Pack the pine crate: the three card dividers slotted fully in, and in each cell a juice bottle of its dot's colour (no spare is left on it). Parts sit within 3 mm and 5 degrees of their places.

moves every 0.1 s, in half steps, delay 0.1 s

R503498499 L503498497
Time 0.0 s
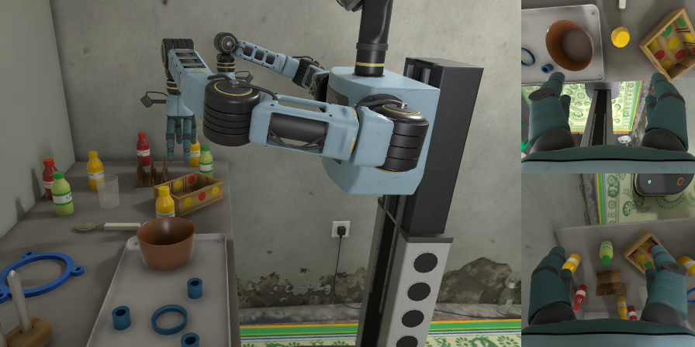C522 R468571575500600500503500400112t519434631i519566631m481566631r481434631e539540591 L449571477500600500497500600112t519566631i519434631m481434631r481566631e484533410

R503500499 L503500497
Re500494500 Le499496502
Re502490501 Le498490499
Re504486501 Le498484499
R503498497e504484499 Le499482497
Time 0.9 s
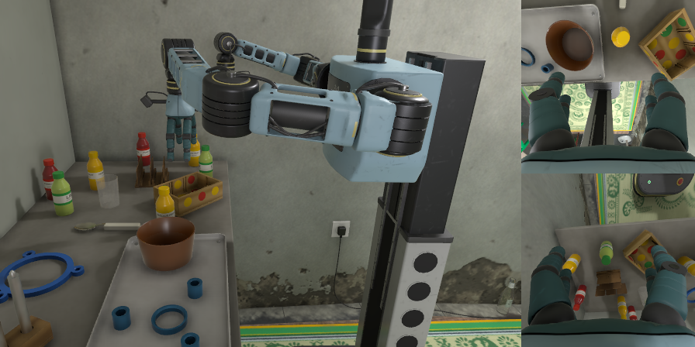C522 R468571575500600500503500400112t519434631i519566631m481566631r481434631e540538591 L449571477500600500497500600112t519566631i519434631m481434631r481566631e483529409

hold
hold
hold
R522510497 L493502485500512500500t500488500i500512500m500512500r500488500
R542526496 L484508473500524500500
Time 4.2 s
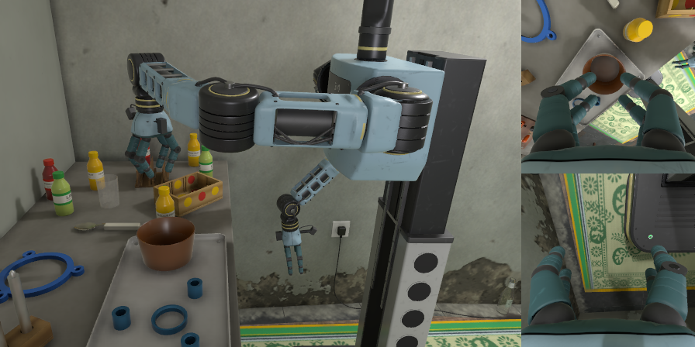C522 R535702541516599500503500400112t519434631i519566631m481566631r481434631e574589552 L436578458500600501567499574032t519524631i519476631m481476631r481524631e483532398

R604584459501500492500
R603582461501500492500e482528449
R603580461501500492500e469530450
R598574465501500492500e457532448
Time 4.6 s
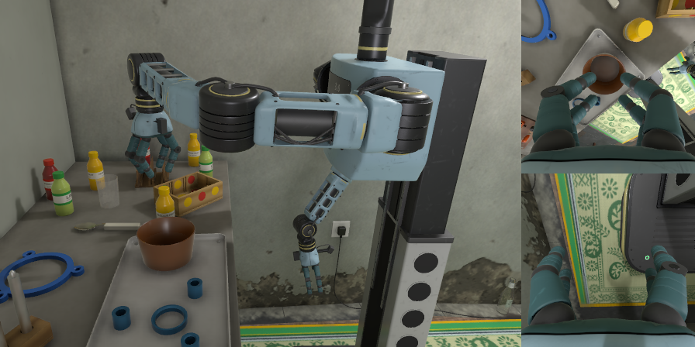C522 R551715535520598501503500400112t519434631i519566631m481566631r481434631e573593545 L436578458500600501567499574032t519524631i519476631m481476631r481524631e483532398

R583562471500500494500e453530447
R563546478500500494500e453524453
R536526488e465516468
R517512493e480508484
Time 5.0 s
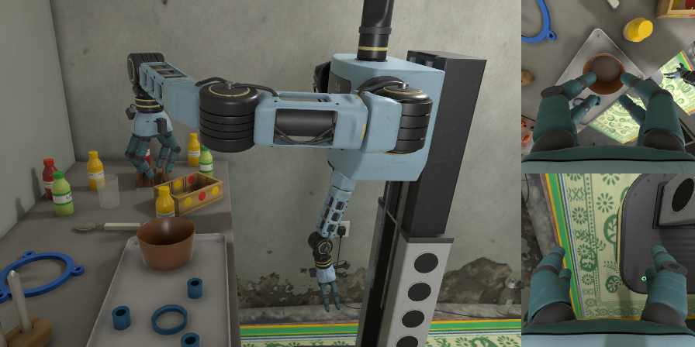C522 R565726530523597501503500400112t519434631i519566631m481566631r481434631e566598536 L436578458500600501567499574032t519524631i519476631m481476631r481524631e483532398

hold
hold
hold
hold
hold
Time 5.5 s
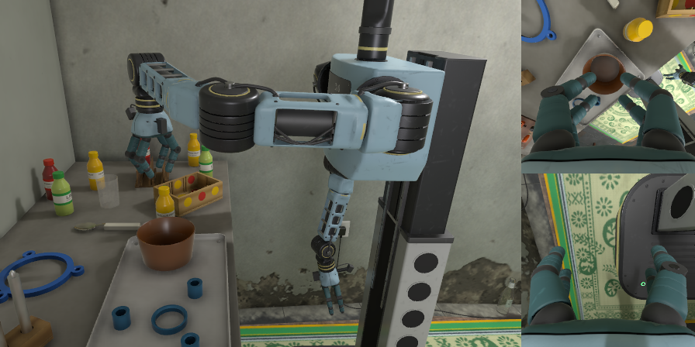C522 R567728529525597501504500400112t519434631i519566631m481566631r481434631e563599534 L436578458500600501567499574032t519524631i519476631m481476631r481524631e483532398

L503498499
L505498498
hold
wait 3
B505499494
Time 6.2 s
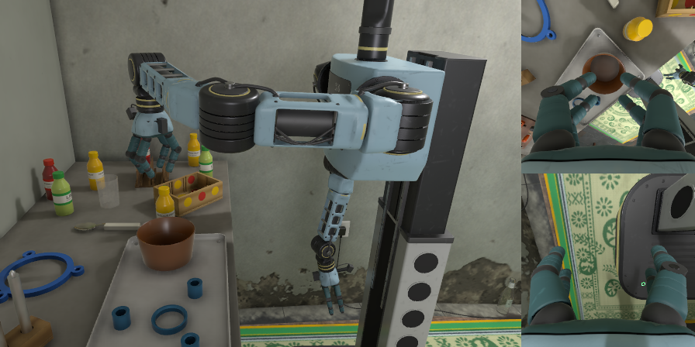C522 R567728529525597501504500400112t519434631i519566631m481566631r481434631e563599534 L436578458500600501567499574032t519524631i519476631m481476631r481524631e483532398

B514498482
B525496468
R497500501 B535494456
L493504502498500499500 B544492445
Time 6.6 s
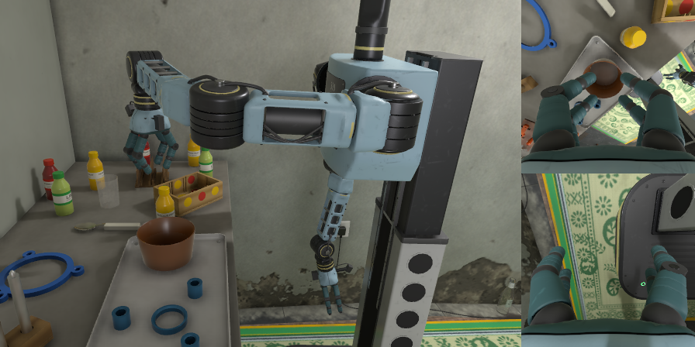C522 R566728529524597500499500400112t519434631i519566631m481566631r481434631e562599535 L432577464499600501570500571032t519524631i519476631m481476631r481524631e475532402

B551490436
B556489428
B559488424
B561488421
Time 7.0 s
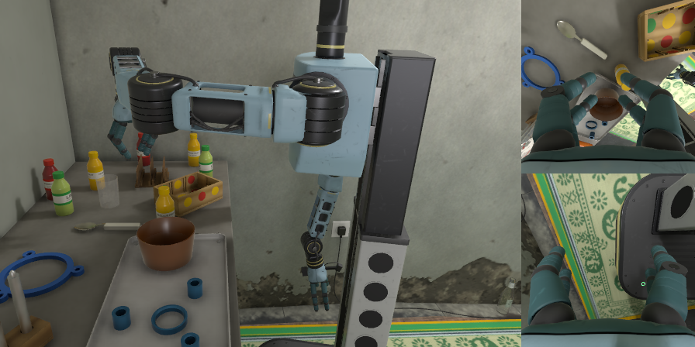C522 R556728533524597495479500402112t519434631i519566631m481566631r481434631e552599540 L411578496500600500583500555032t519524631i519476631m481476631r481524631e438532431

B562487421
B560487423
B556488428
B550490436
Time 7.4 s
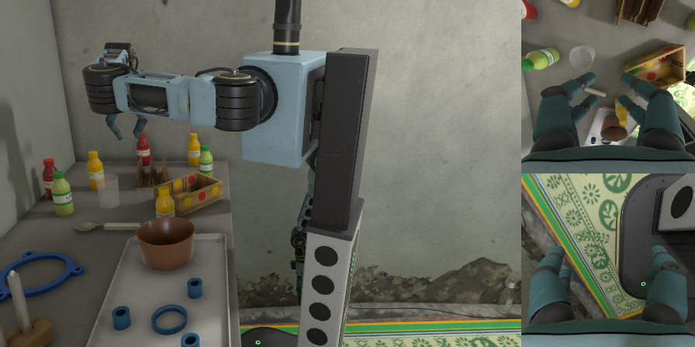C522 R546728539523597490458500409112t519434631i519566631m481566631r481434631e544599547 L397578535500600500593500536032t519524631i519476631m481476631r481524631e409532465

B543492445
L504496495 B535494455
B526496467
B515498481
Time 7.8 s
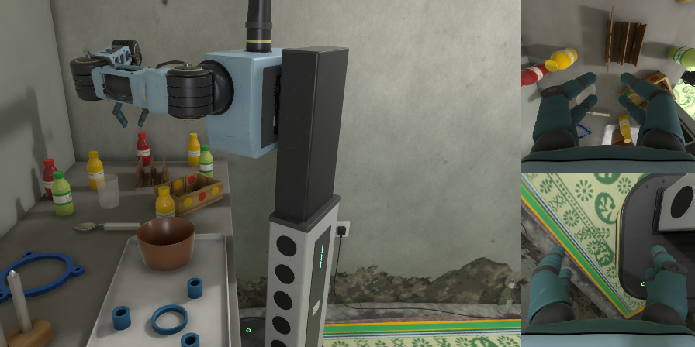C522 R541728545521597486445500417112t519434631i519566631m481566631r481434631e541599551 L393578563500600500598500521032t519524631i519476631m481476631r481524631e395532488

hold
hold
hold
hold
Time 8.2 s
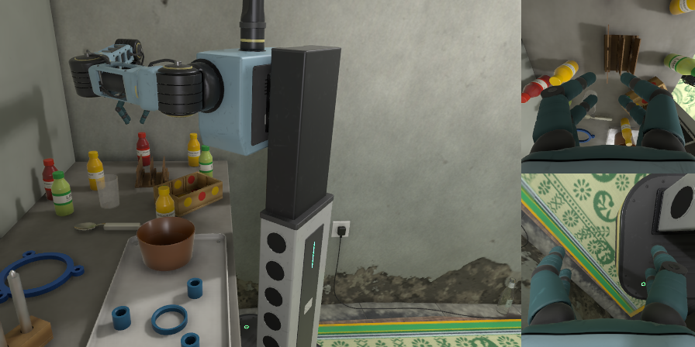C522 R540728545520597486443500418112t519434631i519566631m481566631r481434631e540599552 L393578567500600500598500519032t519524631i519476631m481476631r481524631e394532490

hold
hold
hold
hold
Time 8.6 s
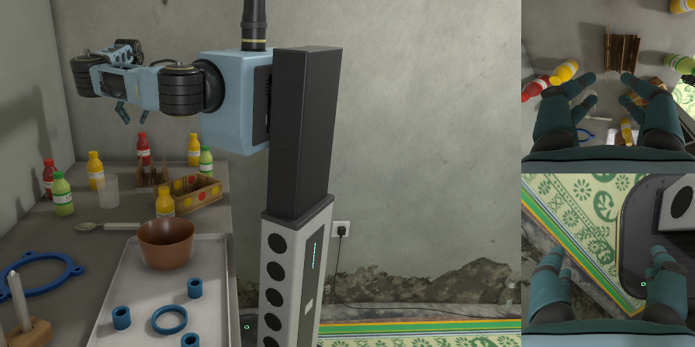C522 R540728545520597486443500418112t519434631i519566631m481566631r481434631e540599552 L392578567500600500598500519032t519524631i519476631m481476631r481524631e395532491

hold
hold
hold
hold
hold
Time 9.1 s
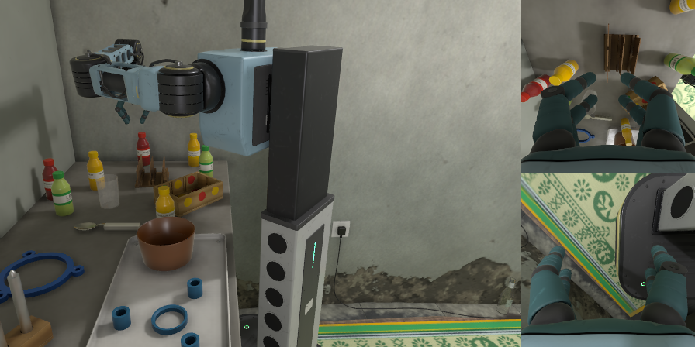C522 R540728545520597486443500418112t519434631i519566631m481566631r481434631e540599552 L393578567500600500598500519032t519524631i519476631m481476631r481524631e394532491

hold
L500500500
L499508502
L499536504
L501568504500502500500
L500596506
L500608506
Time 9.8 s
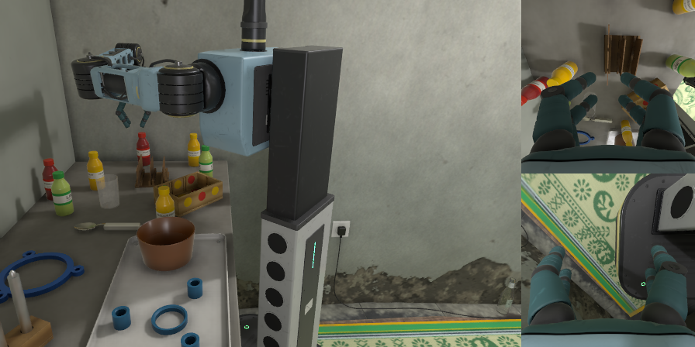C522 R540728545520597486443500418112t519434631i519566631m481566631r481434631e540599552 L392585568500600500598500519032t519524631i519476631m481476631r481524631e395536492

L499608504500502500500
L499600502
L500582500
L502560501
